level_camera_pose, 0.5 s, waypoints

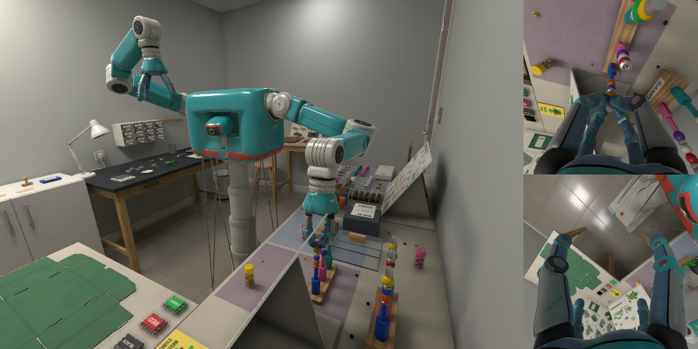R -365 -21 916, 0 100 0, 85 0 -53, 126, tips 0 -73 123, 72 0 123, 0 72 123, -72 0 123. L 120 336 522, -9 99 -14, 85 14 51, 5, tips 0 7 122, 8 0 122, 0 -11 123, -10 0 123. Base. Camera 496, -1 29 96, 100 5 0
R409495479500600500585500447126t500500500i500500500m500500500r500500500 L530584380491599486585514551005t500500500i500500500m500500500r500500500 B500500500

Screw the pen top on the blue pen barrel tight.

L530584381491599486595513528000t500483487i472500477m500533475r531500476
